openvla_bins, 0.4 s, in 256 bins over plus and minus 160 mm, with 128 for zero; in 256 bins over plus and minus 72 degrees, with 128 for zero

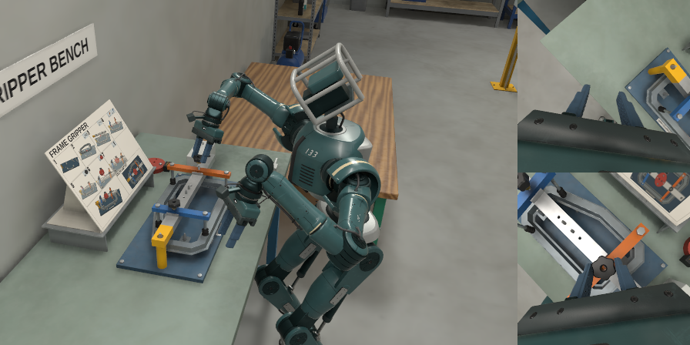R -212 -55 1808, -34 92 21, -71 -39 59, 38. L -83 167 1323, -41 85 32, -40 -48 78, 49. Base. Camera 1086, 5 -86 -51

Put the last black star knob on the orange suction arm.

126 135 133 128 128 128 66 128 128 128 128 128 128 114 128 128 128
